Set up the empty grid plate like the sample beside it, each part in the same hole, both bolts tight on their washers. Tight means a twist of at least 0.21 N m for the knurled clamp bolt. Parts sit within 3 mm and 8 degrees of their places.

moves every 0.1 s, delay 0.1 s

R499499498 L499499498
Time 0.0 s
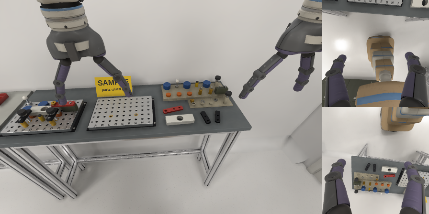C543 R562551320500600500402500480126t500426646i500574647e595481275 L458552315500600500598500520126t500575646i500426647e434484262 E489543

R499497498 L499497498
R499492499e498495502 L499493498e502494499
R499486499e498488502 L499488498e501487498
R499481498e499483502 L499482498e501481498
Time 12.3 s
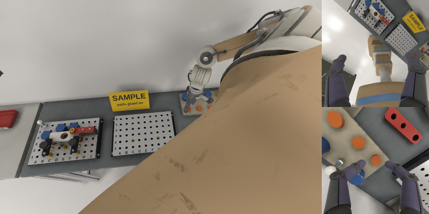C560 R533663345500600500438500421042t500470646i500529646e577559343 L410546280500600499565500576126t500575646i500426647e428475219 E451560

R498504499
R498504499501501500500
R499504499
R500504498
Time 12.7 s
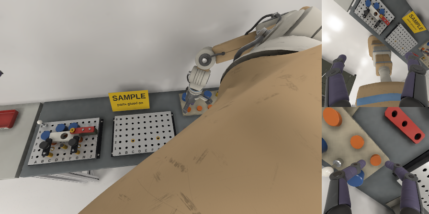C560 R532665345500600500438500422042t500470646i500529646e576561342 L410546280500600499565500576126t500575646i500426647e428475219 E451560

R500504498
R500505498
R500505499
R500504499
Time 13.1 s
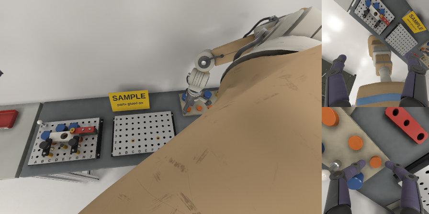C560 R532668345500600501438500422042t500470646i500529646e575563342 L410546280500600499565500576126t500575646i500426647e428475219 E451560

R500504499
R500504499
R500498499
hold
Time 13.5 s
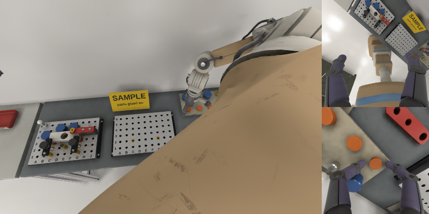C560 R532670345500600500438500422042t500470646i500529646e575564342 L410546280500600500565500576126t500575646i500426647e428475220 E451560

hold
hold
hold
hold
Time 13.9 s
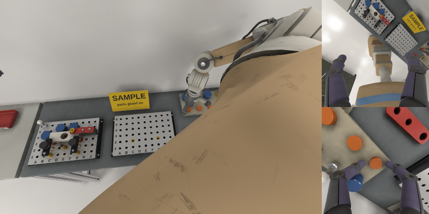C560 R532669345500600500438500422042t500470646i500529646e575564341 L410546280500600499565500576126t500575646i500426647e428475220 E451560

Rt500501500i500499500
Rt500505500i500496500
hold
Rt500505500i500496500
Rt500505500i500496500
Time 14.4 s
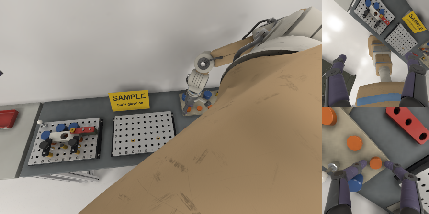C560 R532669345500600501438500422036t500474646i500526646e575564342 L410546280500600499565500576126t500575646i500426647e428475219 E451560

Rt500505500i500496500
Rt500505500i500496500
Rt500505500i500496500
Rt500501500i500499500
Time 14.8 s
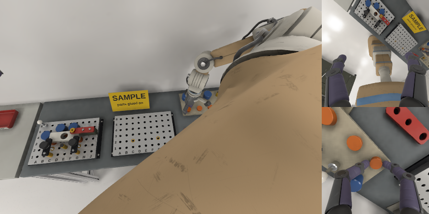C560 R532669345500600501438500422026t500480646i500522647e575564342 L410546280500600499565500576126t500575646i500426647e428475219 E451560

Rt500504498i500493498
R500499498t500508497i500487496
Rt500511496i500484494
hold
R500492499t500511496i500484495
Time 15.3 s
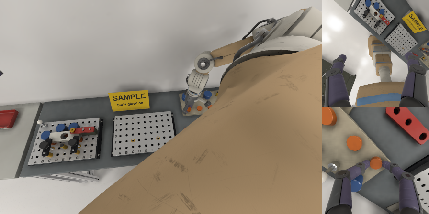C560 R532669345500600501438500422023t500481646i500521646e575564341 L410546280500600499565500576126t500575646i500426647e428475219 E451560

R500481499t500510497i500487496
R492474494t500506498i500492498
R478474487i500493498
R463480480i500491497
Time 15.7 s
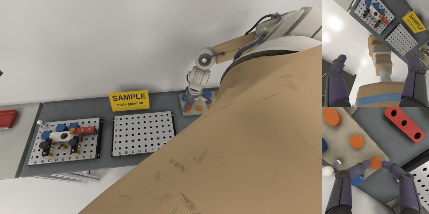C560 R531664344500600501438500422023t500481646i500521646e575561343 L410546280500600499565500576126t500575646i500426647e428475219 E451560

R451487474t500508497i500489496
R442492470t500509497i500487496e446528506
R440495469t500510496i500486495e435519510
R441495470t500509497i500487496e429508510
